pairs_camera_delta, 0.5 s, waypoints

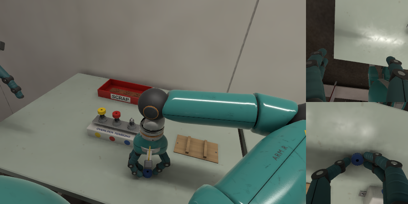R -15 200 533, -7 83 55, -100 -7 -3, 27, tips 0 -22 145, 12 22 146, -12 22 146. L -474 -34 548, -6 84 55, 99 14 -9, 126, tips 0 75 145, 12 -74 147, -12 -74 147. Base. Camera 482, 6 -83 -55

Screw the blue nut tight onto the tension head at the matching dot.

R: position x=+0 y=+3 z=+2 rotation rx=+0.1 ry=+0.0 rz=+0.0 grip=-8 thumb thumb_x=+0 thumb_y=+4 thumb_z=+1 index index_x=+0 index_y=-4 index_z=+0 middle middle_x=+0 middle_y=-5 middle_z=+0 | L: position x=+0 y=+0 z=+0
